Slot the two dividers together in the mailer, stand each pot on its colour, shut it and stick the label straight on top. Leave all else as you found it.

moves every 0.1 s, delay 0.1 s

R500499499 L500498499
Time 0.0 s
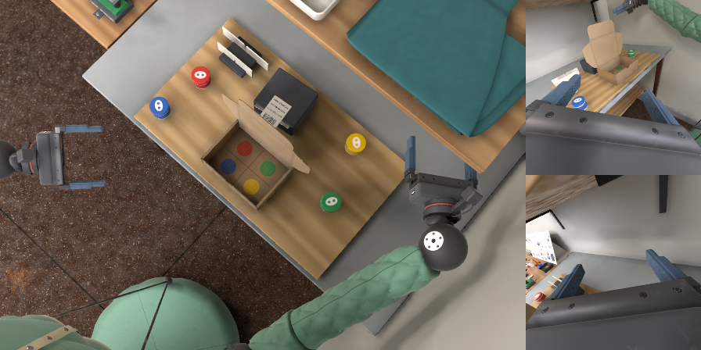C579 R591761315512522597598512485110e488800198 L413785316598519506498539408110e270762224

B500503500
B500509500
L500499499 B500518500
B501527500
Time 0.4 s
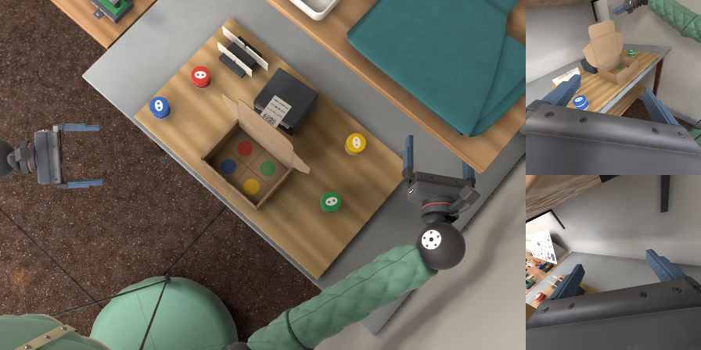C579 R588761316512522597598512485110e485800200 L410784317598519506498539408110e266762226

R497497500 B501535499
B501542499
B501548499
B501551500
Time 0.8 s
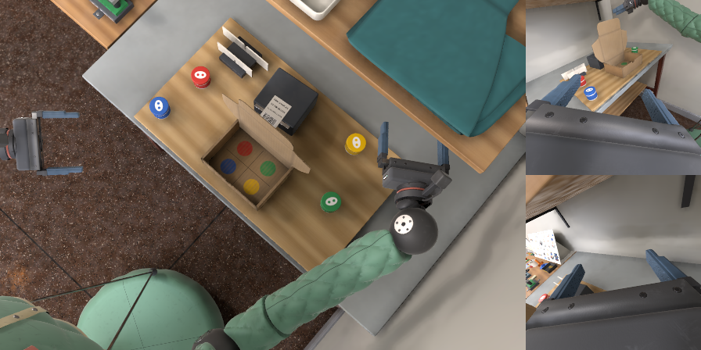C579 R573761325512522597598512485110e470800209 L396785327598519506498539408110e252762236

B501553500
B501553500
B501553499
B501551499
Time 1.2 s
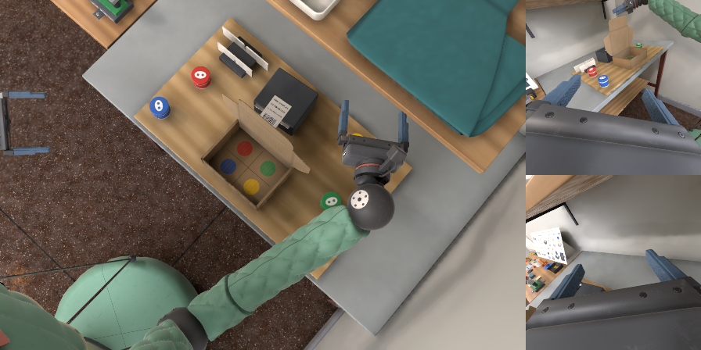C579 R554761337513522597598512485110e451800221 L376785338598518506498539408110e232762248

B501544500
B501538500
B500532500
B500524500
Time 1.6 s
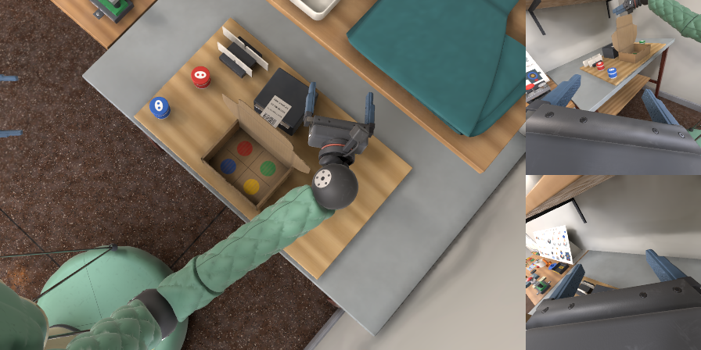C579 R539761345513522597598512484110e437800229 L362785347598518506498539408110e218762257

B500515500
hold
hold
hold
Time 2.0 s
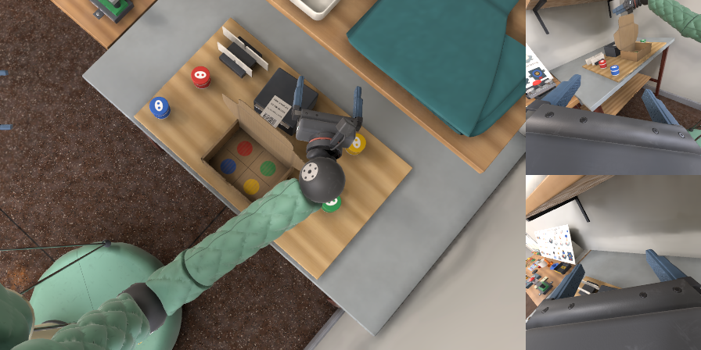C579 R536761347513522597598512484110e433800231 L359785349598518506498539408110e215762259

hold
hold
hold
hold
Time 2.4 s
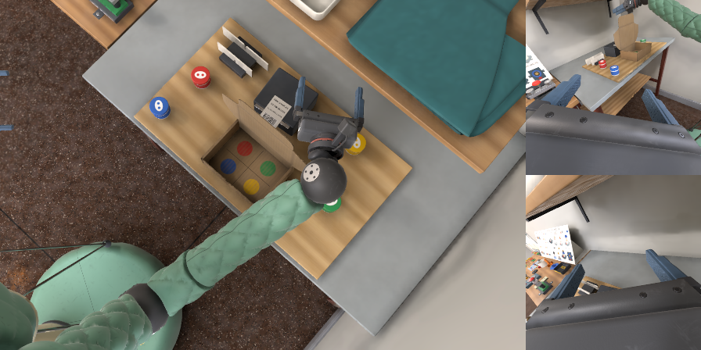C579 R536761347513522597598512484110e433800231 L359785349598518506498539408110e215762258

hold
hold
R503501492501498494460 L511501501505504500460
R504503484502496487460 L522505504511509499460
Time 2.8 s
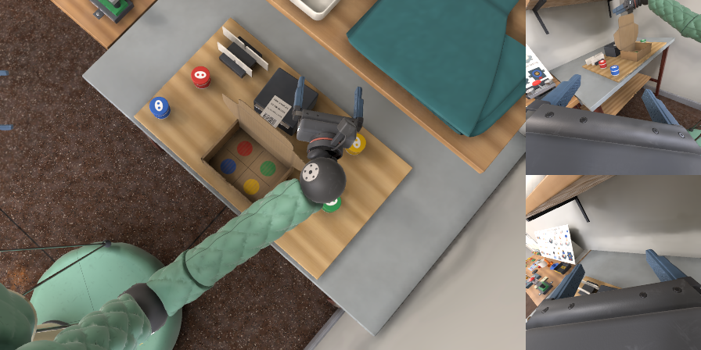C579 R537761346512521597599508486109e434800229 L360785349598518504496541409110e216763260

R508506474502495480460 L536509508518515498460
R510507467503494473479 L546511510523519497460e547539541
R512509462503493468500 L552511512527522496460e563546540
R513510460501494466500 L553511511529523496466e563539546
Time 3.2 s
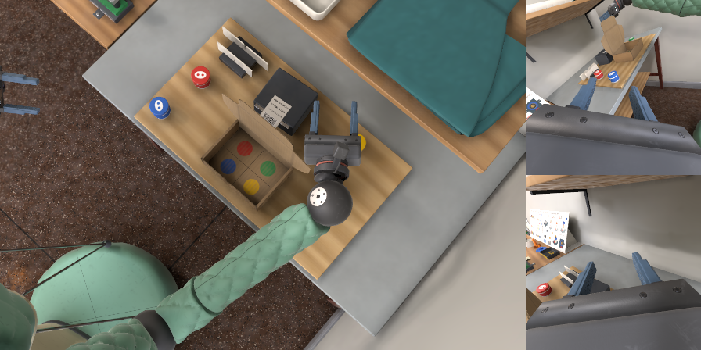C579 R540764333510514598596471494066e439802210 L379790353597515483477568431039e236779274

R514511460499495465500 L552510512529523496500e556526556
R513513461498496464500 L551510514530524495500
R512516463495497464500 L551510515531525494500
R512519466492497463500e509495461 L551509516532525494500
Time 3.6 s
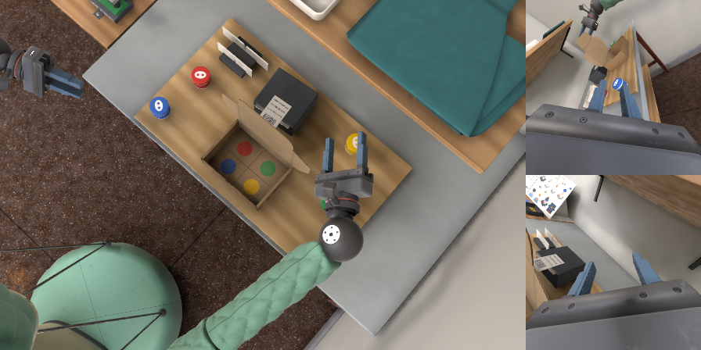C579 R546771317512513598569428502066e444800190 L401795359588520458468592477026e259788298

R511523468488497462500 L553508517533526494500
R508527473485497464500 L553508518532526494500
R505529477482496465500 L553508519531526494500
R502532481480495465500 L554507520532527494500
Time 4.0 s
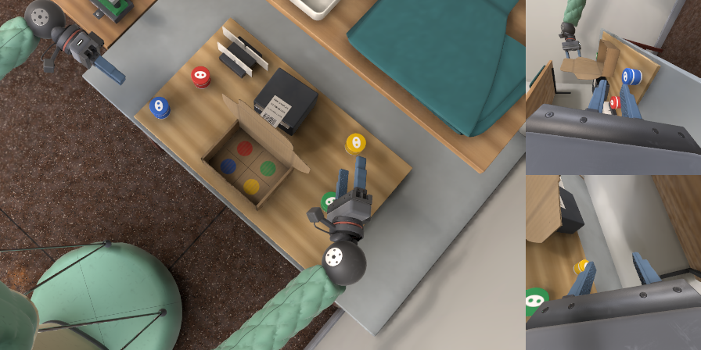C579 R550782306517527595522405523066e448797172 L424799367571536439480593532026e285786324

R500533485479494466500 L554507522532527494500
R498533488478494467500 L554506524532527494500
R496532490476494468500e510492483 L555506524532527495500
R493530493475493468500e507495490 L556506525532528496500
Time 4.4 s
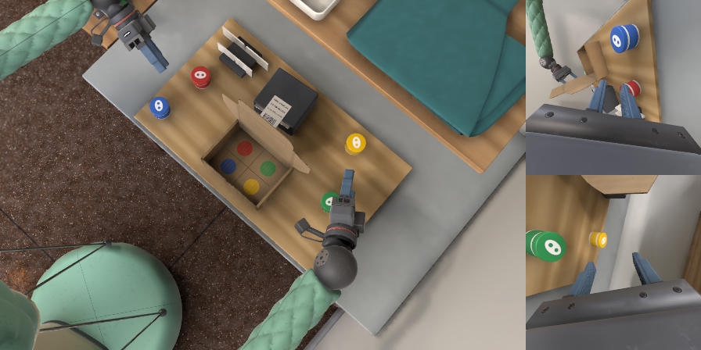C579 R549797301527546584474419553066e453792160 L448803376550560437510568572026e313776345

R493526496474493468500 L556506527532528496500
R495519499473495469500 L554506527532527497500
R496514497469495473500 L555506528533526497500
R497509491464494483500 L554506528533526496500
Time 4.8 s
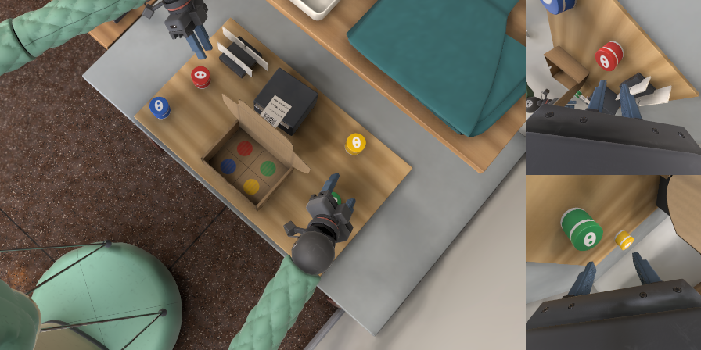C579 R547807300544562565442465573066e454791159 L473807388530583454546529584026e342761358

R495506484462493496500 L546505524529522497500
R486505479464490508500 L534503518522516498500
R480503478471488514500 L519502510514510498500
R480499483481489513500 L507500504
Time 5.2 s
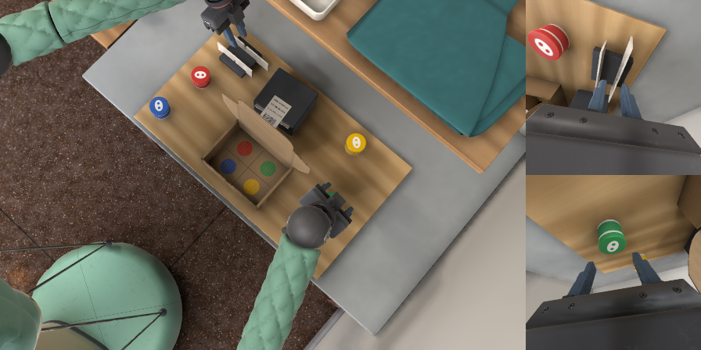C579 R543810292534588533431499572066e474784160 L489809396524594476567502574026e357751361

R485497490489493509500
R492497496
hold
R499499499500500501500 L499499499
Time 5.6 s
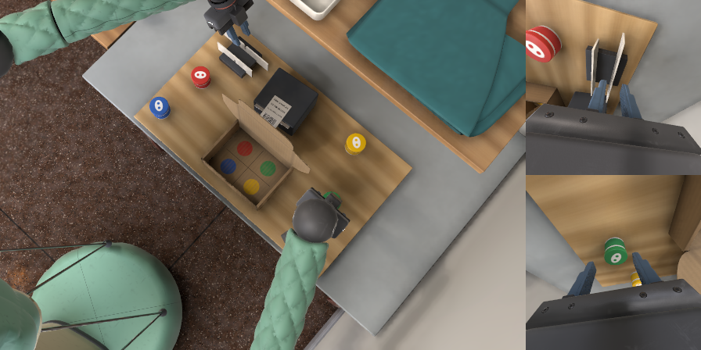C579 R539810290525593526427501568066e479781160 L489809396525594477568500574026e357751361

hold
hold
hold
hold
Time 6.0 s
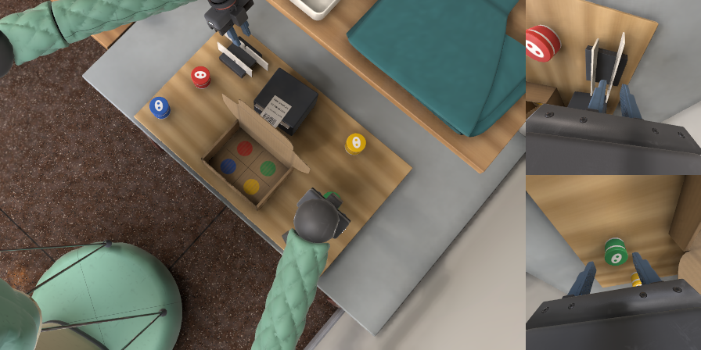C579 R540810290524594526427500568066e479781160 L489809396525594477568500574026e357751361

R497497500 L497497499
L497496499
R498497500
hold
hold
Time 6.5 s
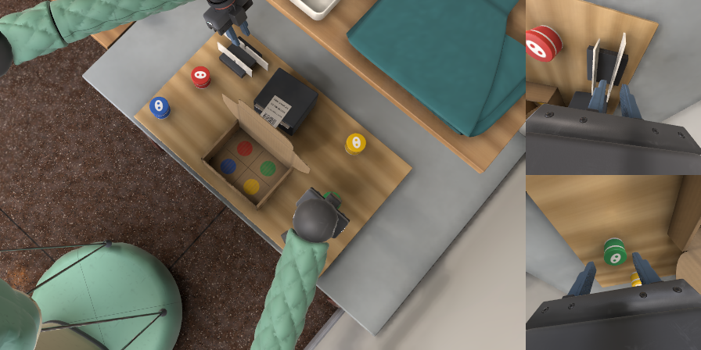C579 R539809290524594526427500568066e479781160 L488808396525594477568500574026e357751361

L499500499
L500508498
L501518496
L503522495
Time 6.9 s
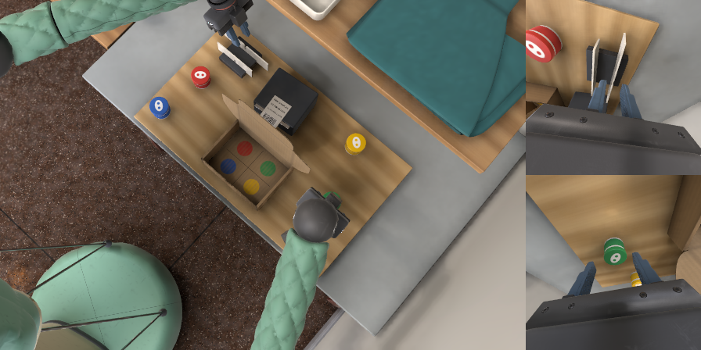C579 R539809290524594526427500568066e479781160 L489811395525594477568500574026e358752360

L505520494500500500474
L503512496
hold
hold
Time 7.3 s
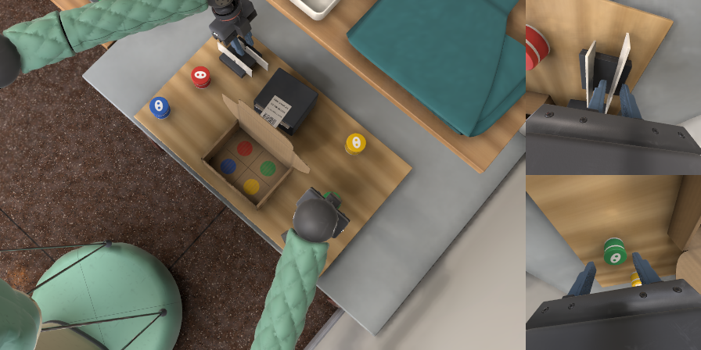C579 R539809290524594526427500568066e479781160 L491819394525594477568500574026e360753358

hold
hold
L499498499
hold
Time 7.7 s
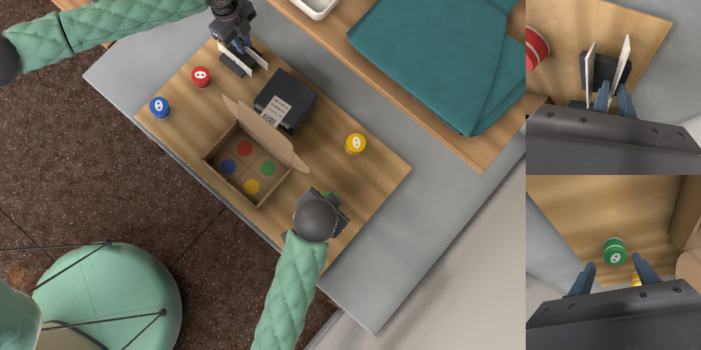C579 R539809290524594526427500568066e479781160 L490819394525594477568500574002e360753358

L499497499
L499488499
L496478499
L483468497502499499500
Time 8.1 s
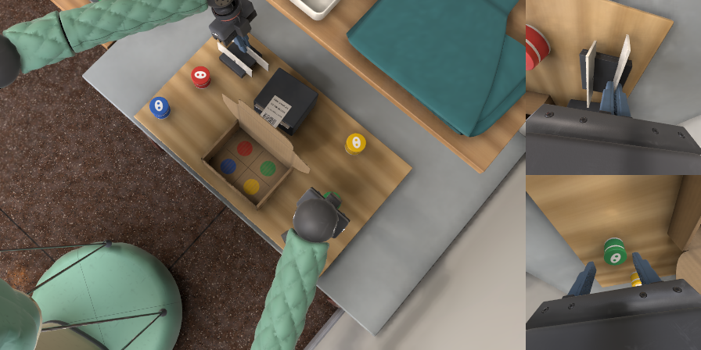C579 R539809290524594526427500568066e479781160 L491816394525594477568500574002e359752359

L467465493502498498500
L455467483501498498500e449508510
L449471474501499499500
L452478462
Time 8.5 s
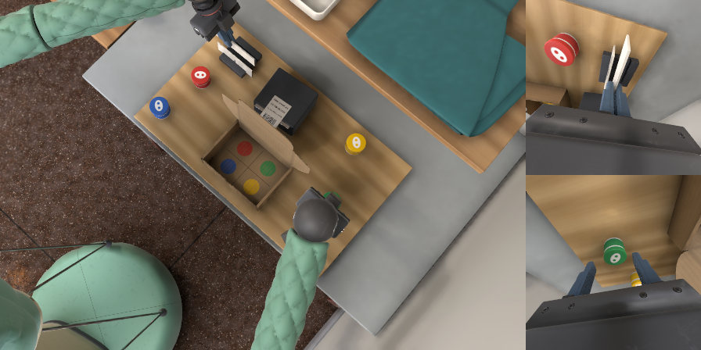C579 R539809290524594526427500568066e479781160 L476802389528594481566496575002e336756363

L460484454
L469490444
L480493439
L494497435
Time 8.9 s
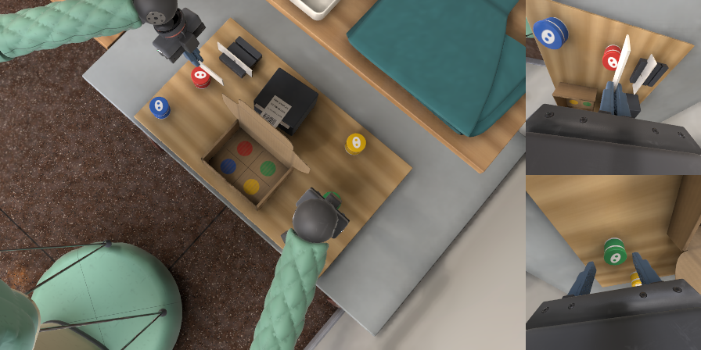C579 R539809290524594526427500568066e479781160 L461796369528594481566496575002e321762360

L506500435498501500500
L518504437
L526506441499501501500
L534506446499501501500
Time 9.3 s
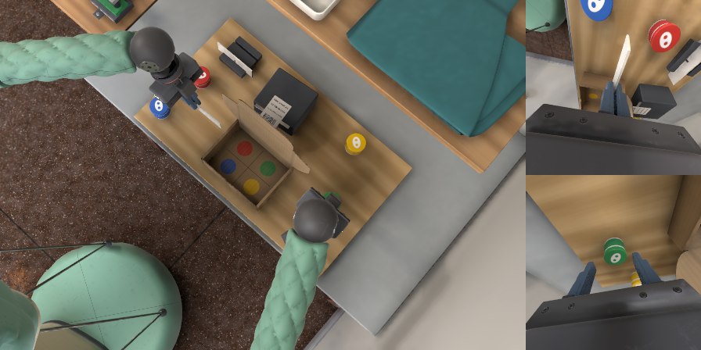C579 R539809290524594526427500568066e479781160 L465797343527594479566497575002e327769353

L540507449
L542508456499500500500
L541507461499500500500
L533505471
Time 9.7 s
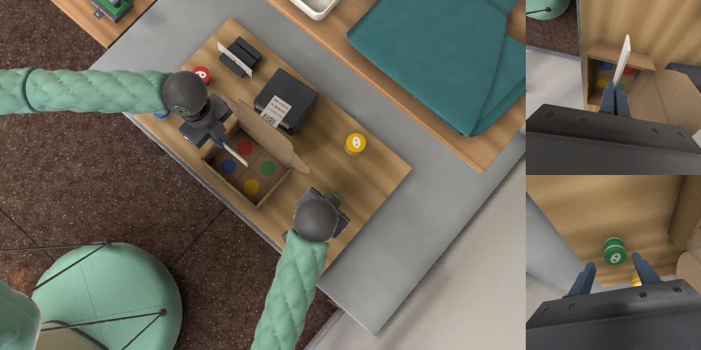C579 R539809290524594526427500568066e479781161 L482801322526594478567500574002e346772344

L521502483500500500500
L510500492
hold
hold
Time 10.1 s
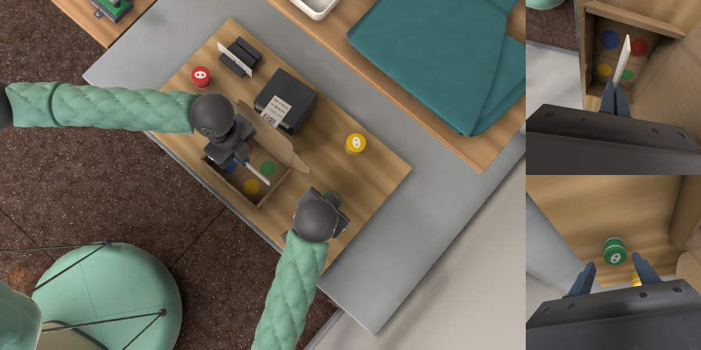C579 R539809290524594526427500568066e479781161 L490803315525594478567500574002e352772341

hold
L499506500
L499514501
L501521504
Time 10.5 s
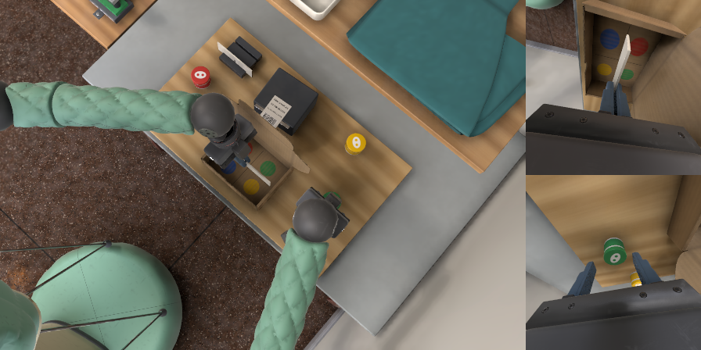C579 R539809290524594526427500568066e479781161 L490805315525594477567500574002e352772340

L503524506
L503525505
L501523502
L499516500
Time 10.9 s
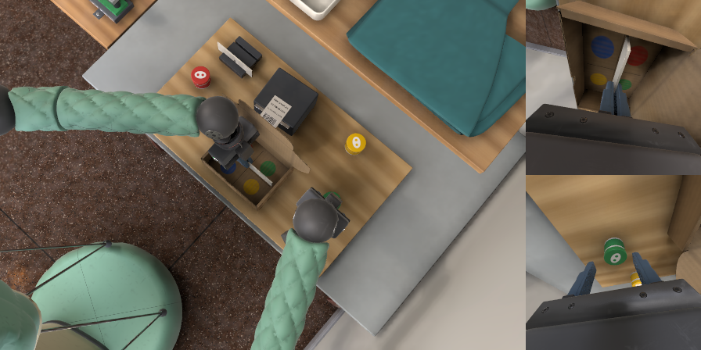C579 R539809290524594526427500568066e479781161 L492816317525594477567500574002e352774338

L498510499500500500518
hold
L499500499
L499499500
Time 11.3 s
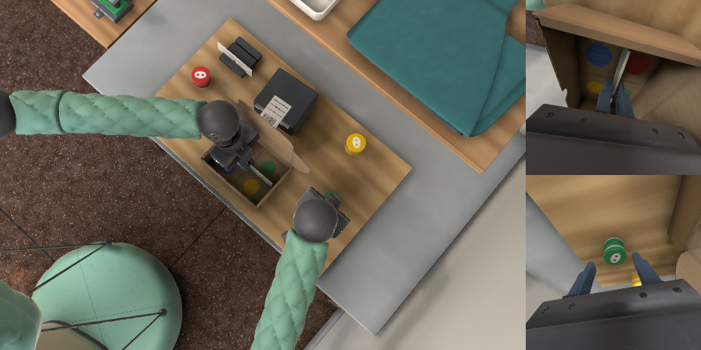C579 R539809290524594526427500568066e479781161 L492820317525594477567500574020e352775337

L499497500
L498489499
L497479498500500499500
L495466499500500498500
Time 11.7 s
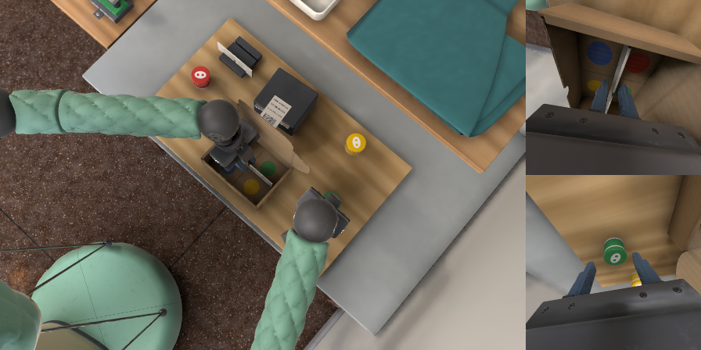C579 R539809290524594526427500568066e479781161 L491816317525594477567500574020e351774338

L489459503500499498506
L476464516501498496500
L462474530501499496500
L458484541500499496500
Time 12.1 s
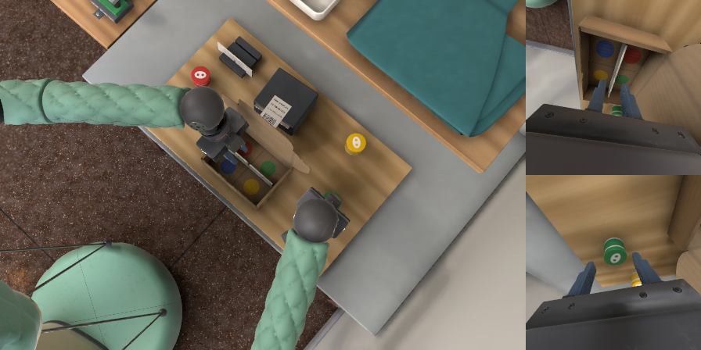C579 R539809290524594526427500568066e479781161 L482802324530593479566496575026e341773345

L462490549e463494517
Re499503506 L470496556
L481499559
L492503562
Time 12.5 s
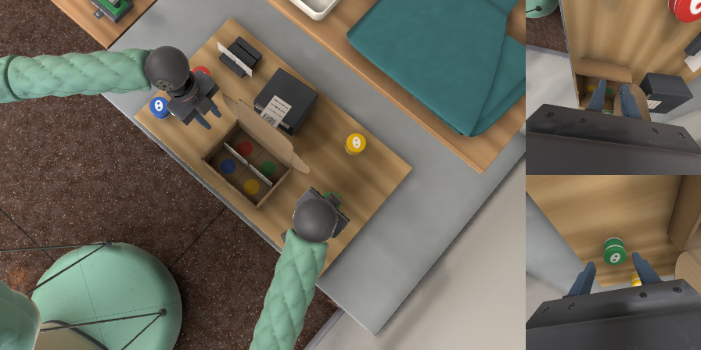C579 R539809290524594526427500568066e478782161 L470800347532592478565495576026e328769353

L501507562500501501500
L506509563500501503500
L510509561500501503500
L511510560500501503500
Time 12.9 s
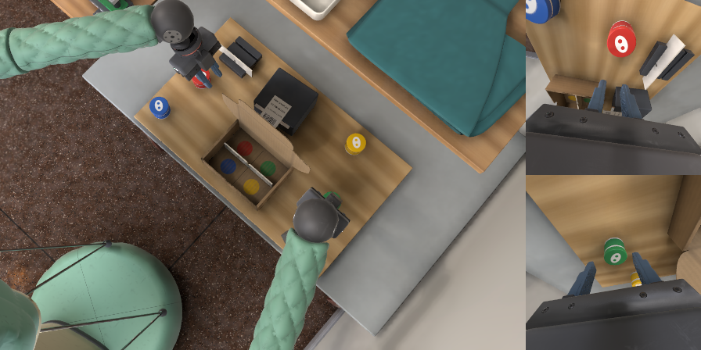C579 R539809290524594526427500568066e478782161 L473804373529593477566498575026e333761359

L510511556500501503500
L507508542
L503504527501500501500
L500501513501500501500
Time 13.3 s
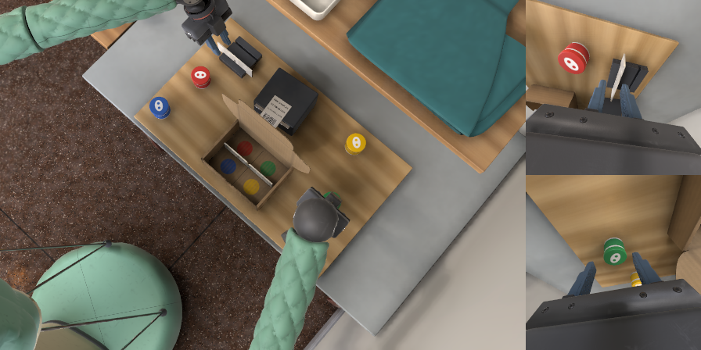C579 R539809290524594526427500568066e478782161 L477808392526594477567500574026e343755363

hold
hold
hold
hold
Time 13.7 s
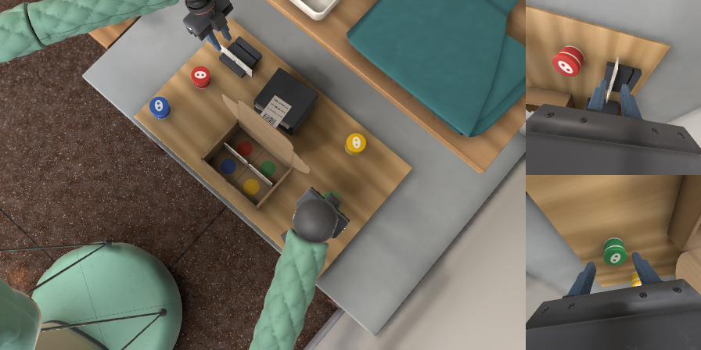C579 R539809290524594526427500568066e478782161 L477808393525594477567500574026e343755363

hold
L500499499
hold
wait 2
L501508498
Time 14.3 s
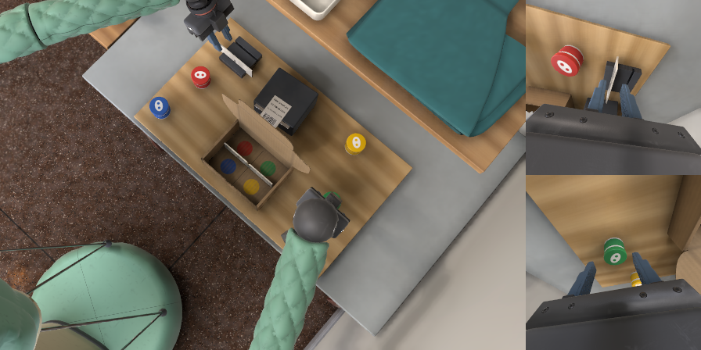C579 R539809290524594526427500568066e478782161 L477808393525594477567500574026e344755363

L504518495
L505523493
L505519495500500499474
L502511497
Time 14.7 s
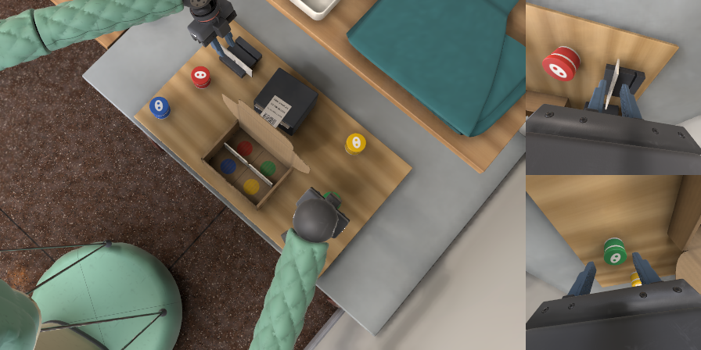C579 R539809290524594526427500568066e478782161 L479816391525594477567500574026e347757360

hold
hold
hold
hold
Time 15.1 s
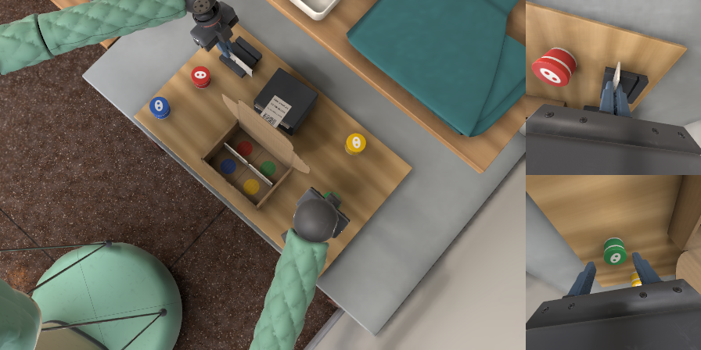C579 R539809290524594526427500568066e478782161 L480818390526594477567500574002e347757359

L499497500
L499490499
L497481498
L486474490500501501500
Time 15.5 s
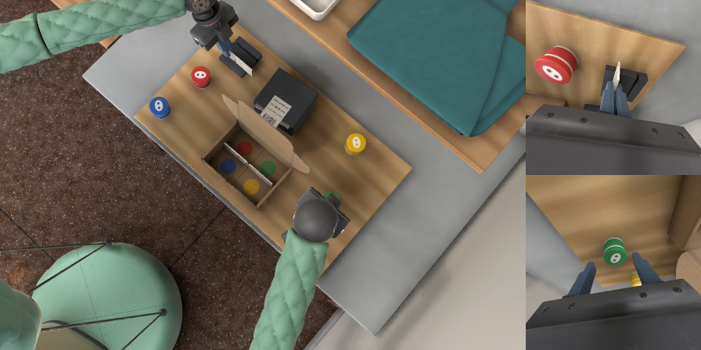C579 R539809290524594526427500568066e478782161 L480815390526594477567500574002e346757360

L472471480499501502500
L462474469498497502500
L458479460498491503500
L461484453499485504500
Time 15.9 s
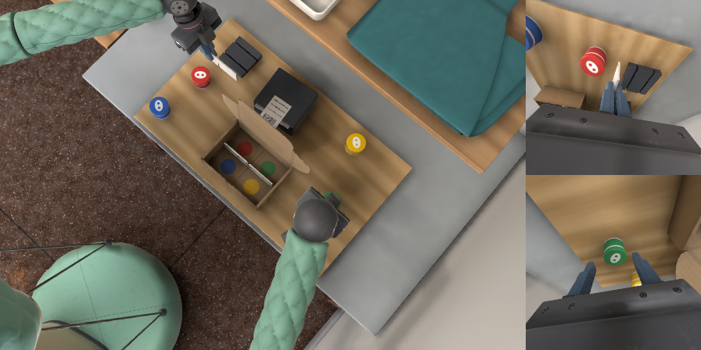C579 R539809290524594526427500568066e478782161 L466804379524594478563502578002e329760361

L467487449499480505500
L476489445500475505500
L485491442500471504500
L498494441501467503500
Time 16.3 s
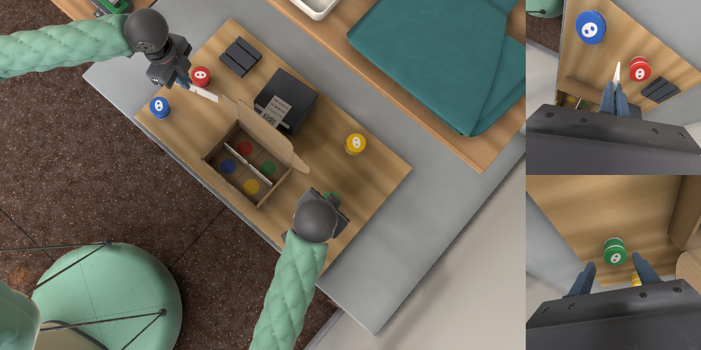C579 R539809290524594526427500568066e478782161 L455799356525596487532505595002e318769353

L510496442501464502500
L523498445502463501500
L532500449502463500500
L538502455503465498500
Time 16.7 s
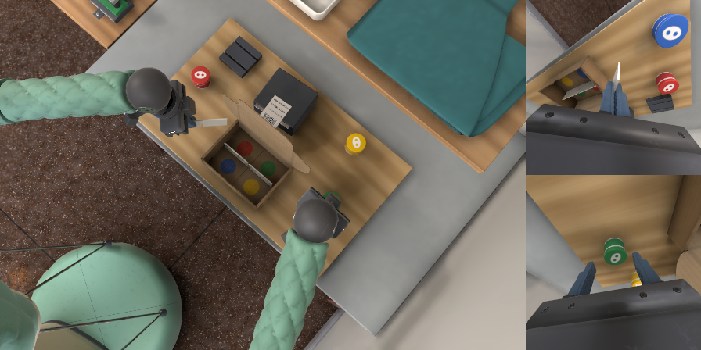C579 R539809290524594526427500568066e478782161 L463799333526597503480503598002e328781336

L542503458503465497500
L542503463504467497500
L542504466504469497500
L532503476504477497500
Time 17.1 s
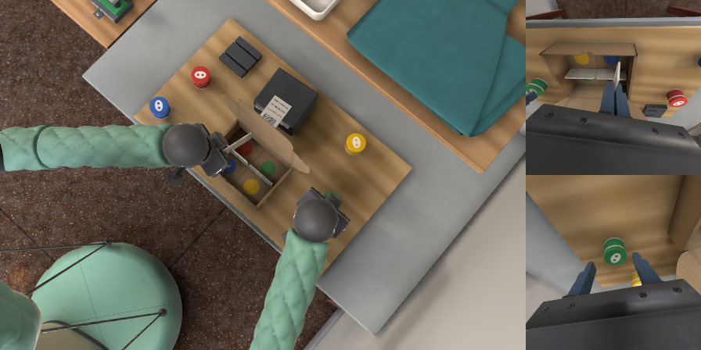C579 R539809290524594526427500568066e478782161 L481801317524595520436500577002e349788315

L521502484502485497500
L508500494501493498500
hold
L498499500
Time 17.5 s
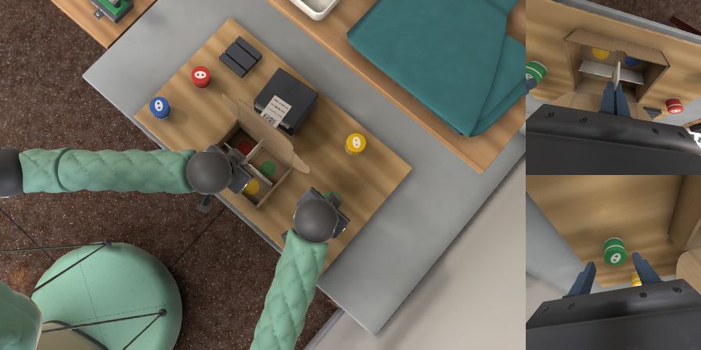C579 R539809290524594526427500568066e478782161 L487802313523594525426500567002e355789308

hold
L500500499
R500501500 L501506500
R500503501 L501514501
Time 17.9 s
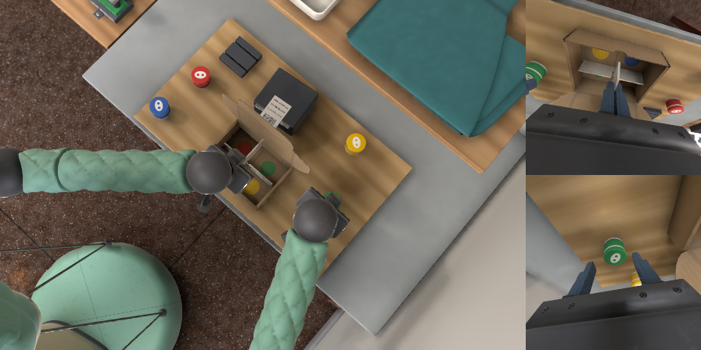C579 R540810290524594526427500568066e478782161 L488803313523594525426500567002e355789308

R500506503 L500519501
R501508505 L499520501
R502511505 L499519500
R503512504 L499517500e500499501
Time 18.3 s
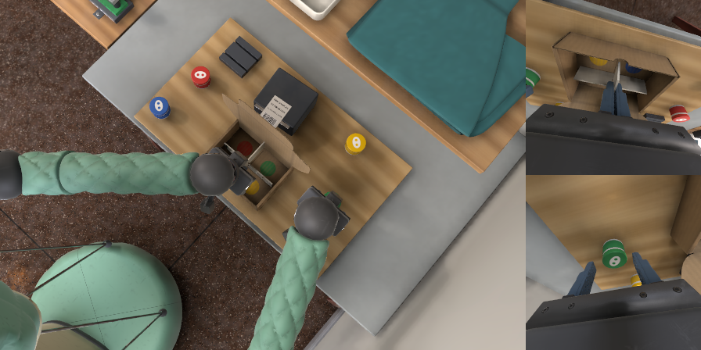C579 R540814292524594526427500568066e478783163 L488812313523594525426500567002e353790306

R503512503 L499516499
R502510503 L499516500
R501508502 L499514499
R500504502 L499509499
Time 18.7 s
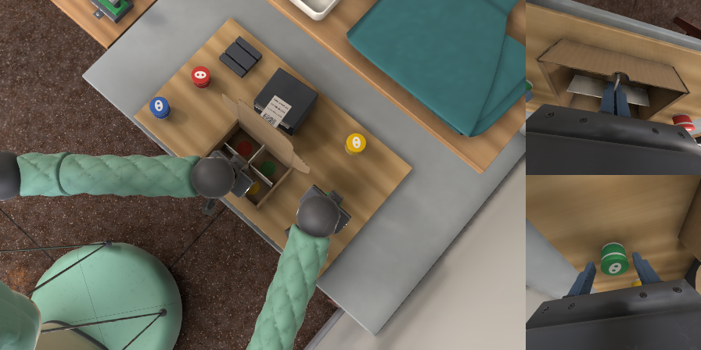C579 R542819293524594526427500568066e477784164 L488819313523594525426500567002e351791306

R500501501 L499505499
R499499500500500500478 L499502500500500500518
hold
hold
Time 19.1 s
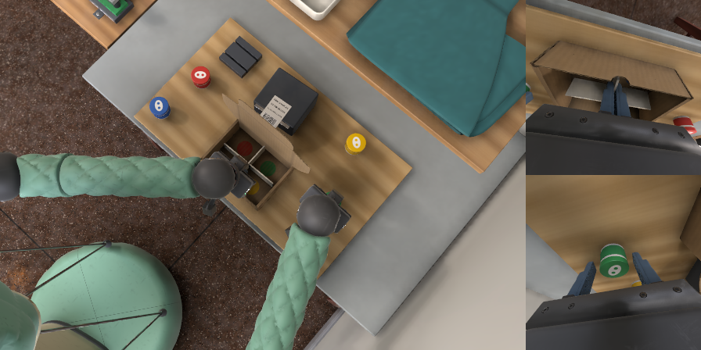C579 R542820293524594526427500568047e477784165 L488820313523594526426500567020e351791306

hold
R499496499 L499496499
R497487499 L498487499
R492477500499501499500 L498476500
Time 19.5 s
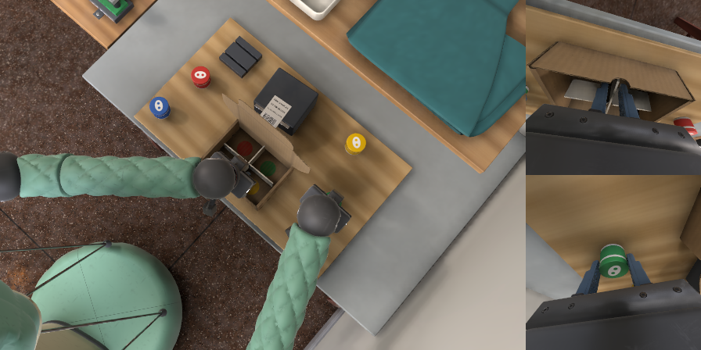C579 R542818293524594526427500568047e478784165 L488819313523594526426500567020e351791306

R474469503498502499500 L497465504500501499500
R455466508497502499500 L494461511500501498540
R444468516 L483474530500501498540e490495523
R441471525 L474489549500502498540
